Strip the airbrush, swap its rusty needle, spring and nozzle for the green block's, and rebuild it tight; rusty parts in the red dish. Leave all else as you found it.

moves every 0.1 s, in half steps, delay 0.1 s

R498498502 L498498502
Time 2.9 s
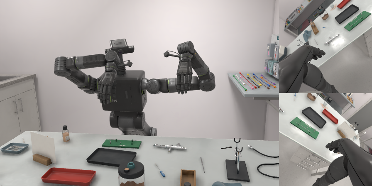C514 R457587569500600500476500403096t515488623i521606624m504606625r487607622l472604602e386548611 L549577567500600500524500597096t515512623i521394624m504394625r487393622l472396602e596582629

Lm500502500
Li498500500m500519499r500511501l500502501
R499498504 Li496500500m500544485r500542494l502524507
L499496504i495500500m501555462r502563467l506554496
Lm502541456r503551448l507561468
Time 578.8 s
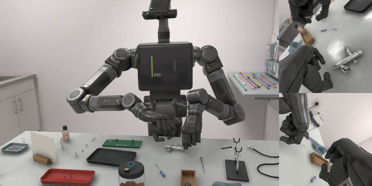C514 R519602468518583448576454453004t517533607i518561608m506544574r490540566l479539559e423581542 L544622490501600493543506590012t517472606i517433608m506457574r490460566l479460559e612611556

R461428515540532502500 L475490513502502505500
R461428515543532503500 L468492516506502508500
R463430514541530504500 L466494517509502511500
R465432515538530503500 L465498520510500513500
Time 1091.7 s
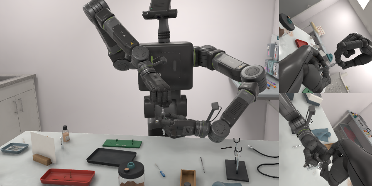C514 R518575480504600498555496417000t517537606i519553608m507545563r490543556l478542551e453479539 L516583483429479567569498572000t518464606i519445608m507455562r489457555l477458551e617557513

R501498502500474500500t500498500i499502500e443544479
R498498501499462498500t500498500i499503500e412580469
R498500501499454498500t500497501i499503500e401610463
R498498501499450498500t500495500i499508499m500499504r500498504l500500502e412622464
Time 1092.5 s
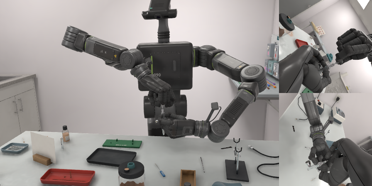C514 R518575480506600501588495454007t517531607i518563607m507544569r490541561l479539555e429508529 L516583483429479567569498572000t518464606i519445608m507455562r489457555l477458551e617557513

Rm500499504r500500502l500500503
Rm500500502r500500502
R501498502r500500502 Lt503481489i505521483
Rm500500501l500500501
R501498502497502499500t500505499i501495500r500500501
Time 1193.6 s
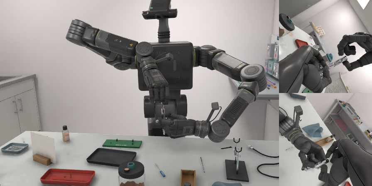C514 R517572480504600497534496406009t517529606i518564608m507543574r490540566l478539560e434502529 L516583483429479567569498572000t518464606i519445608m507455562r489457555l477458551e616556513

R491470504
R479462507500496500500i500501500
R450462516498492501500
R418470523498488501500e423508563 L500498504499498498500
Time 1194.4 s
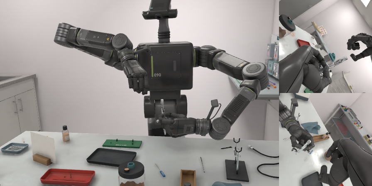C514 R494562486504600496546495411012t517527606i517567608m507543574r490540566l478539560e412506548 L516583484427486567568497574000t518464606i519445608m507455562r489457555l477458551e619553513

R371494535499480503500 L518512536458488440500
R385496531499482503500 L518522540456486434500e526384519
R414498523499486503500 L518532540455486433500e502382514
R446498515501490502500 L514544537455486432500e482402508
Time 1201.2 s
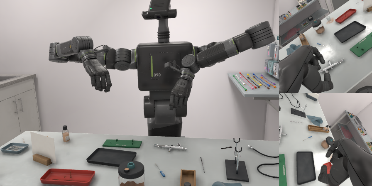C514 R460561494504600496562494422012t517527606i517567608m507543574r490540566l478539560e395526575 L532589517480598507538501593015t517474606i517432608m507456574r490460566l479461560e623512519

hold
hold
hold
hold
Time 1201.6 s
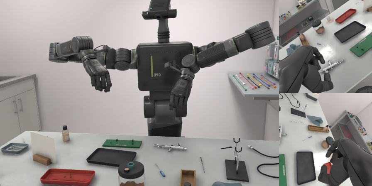C514 R460561494504600496562494422012t517527606i517567608m507543574r490540566l478539560e395526575 L532589517480598507538501593015t517474606i517432608m507456574r490460566l479461560e623512519

done
